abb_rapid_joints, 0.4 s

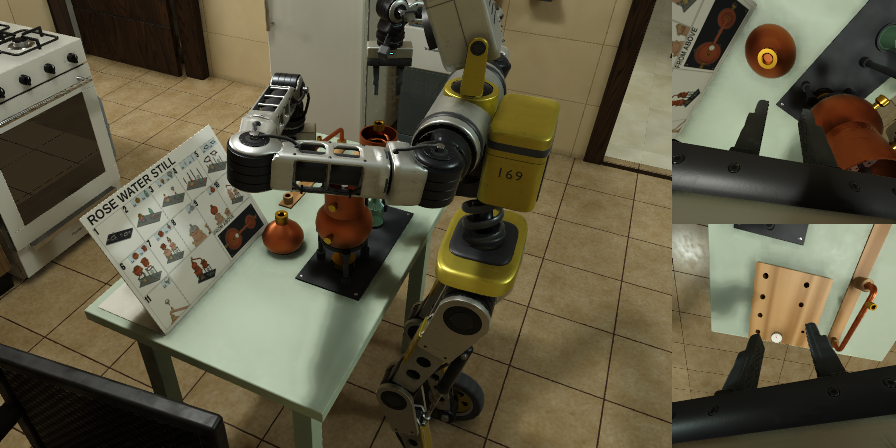R joints 106 80 -86 132 -75 103 -58, 300 -300 292, 1 0 -100, 93 37 1, 46. L joints 97 28 -94 107 -84 89 11, 396 70 228, 0 1 -100, -92 -39 0, 34. Torso joints 457. Base. Camera -114 1033 945, 30 -72 -62, -92 -39 0
T_ROB_R: MoveAbsJ [106.1,80.4,-85.8,131.7,-74.6,102.8,-58.5], vmax, fine, tool0;
T_ROB_R: g_MoveTo 45.5;
T_ROB_L: MoveAbsJ [97.4,28.4,-93.5,107.0,-83.6,88.6,11.3], vmax, fine, tool0;
T_ROB_L: g_MoveTo 33.5;
Set_torso [456.6];
Set_base [0.0,0.0,0.0];

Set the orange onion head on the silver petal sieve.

T_ROB_R: MoveAbsJ [105.4,80.5,-85.0,131.7,-74.6,102.9,-58.4], vmax, fine, tool0;
T_ROB_L: MoveAbsJ [89.9,23.8,-98.5,95.9,-91.0,81.7,3.8], vmax, fine, tool0;
Set_base [-0.1,0.0,0.0];
